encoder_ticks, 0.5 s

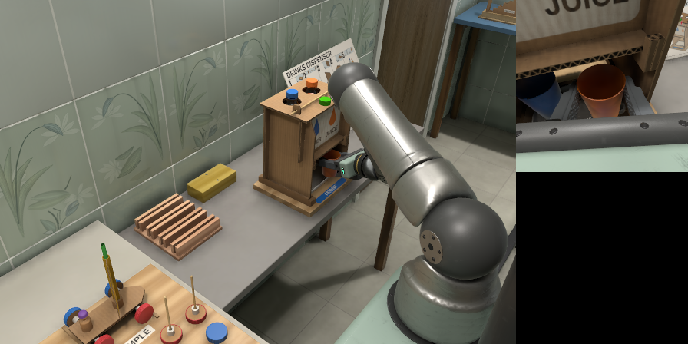R joints 29 75 -32 96 145 76 34, 539 -450 93, 92 -18 -35, -19 -98 0, 52. Torso joints 590. Base. Camera -72 580 881, 54 -62 -58, -76 -65 0
2383,2903,1683,3135,3701,2909,2436,52,590,0,0,2048

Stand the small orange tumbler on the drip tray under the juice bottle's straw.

2375,2924,1708,3064,3718,2846,2446,50,590,0,0,2048
